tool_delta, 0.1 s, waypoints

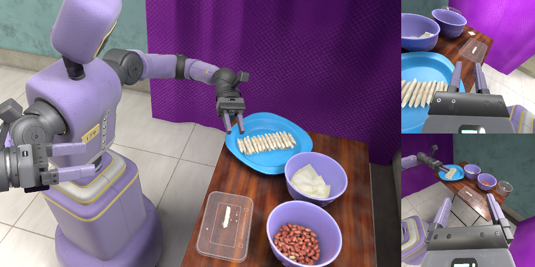R -194 421 368, 89 25 38, 44 -26 -86, 68. L 88 611 637, 11 19 -98, -98 -15 -14, 24. Camera 718, 0 70 71, 100 0 0

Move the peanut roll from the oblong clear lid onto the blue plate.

R501500500500500500500 L505507541499475510500
